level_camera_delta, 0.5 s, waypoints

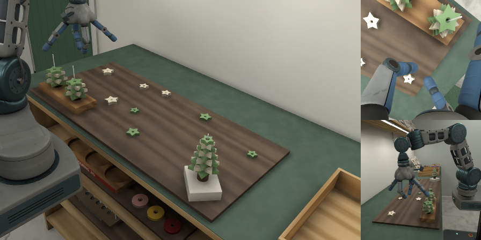R -323 487 1194, 0 100 -1, -54 0 84, 24, tips 0 -21 157, 124 0 138, 0 22 158, -124 0 138. Base. Camera 639, 3 54 84, 100 -6 0

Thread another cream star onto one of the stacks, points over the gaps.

R571596593501444500499t500499500i500500500m500500499r500500500 B500500500
